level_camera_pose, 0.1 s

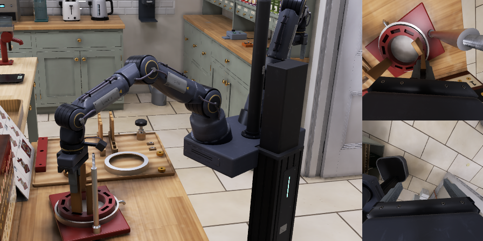R 578 538 2308, 0 100 0, 73 0 68, 110. L -296 699 1250, 0 100 0, -22 0 -97, 9. Base. Camera 1704, 1 36 93, 100 -3 0
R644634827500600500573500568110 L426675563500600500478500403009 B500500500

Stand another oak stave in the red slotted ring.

L426675563500600500478500403000
